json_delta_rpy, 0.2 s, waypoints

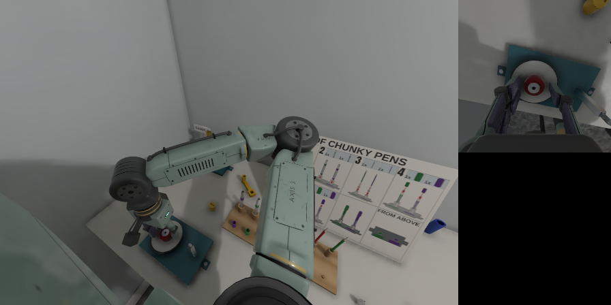R 315 311 860, 0 0 -100, 24 -97 0, 54. Base. Camera 231 41 1345, 67 37 -64, 48 -88 0

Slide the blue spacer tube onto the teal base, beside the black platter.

{"arm": {"position": {"x": 13.5, "y": -1.7, "z": 27.0}}, "base": {"forward": -0.1, "left": 0.2, "turn_left": 0.0}}
